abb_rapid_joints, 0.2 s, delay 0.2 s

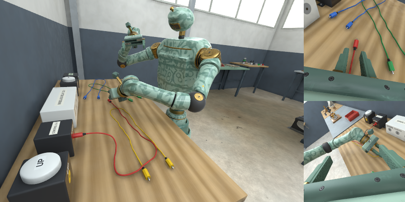R joints 64 38 -18 144 -130 96 8, 395 -78 320, 44 81 -39, 81 -54 -22, 110. L joints 63 27 -56 87 -106 68 -64, 553 3 58, 8 -82 -57, -100 -9 0, 26. Torso joints 279. Base. Camera 821 693 369, -56 -72 -40, -81 58 10
T_ROB_R: MoveAbsJ [64.4,37.7,-18.1,143.5,-129.6,95.6,8.0], vmax, fine, tool0;
T_ROB_R: g_MoveTo 110.0;
T_ROB_L: MoveAbsJ [63.0,27.4,-56.0,86.9,-105.5,68.3,-64.3], vmax, fine, tool0;
T_ROB_L: g_MoveTo 26.5;
Set_torso [278.8];
Set_base [0.0,0.0,0.0];

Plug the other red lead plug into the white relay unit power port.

T_ROB_L: MoveAbsJ [63.2,25.6,-57.1,83.4,-103.2,69.9,-70.4], vmax, fine, tool0;
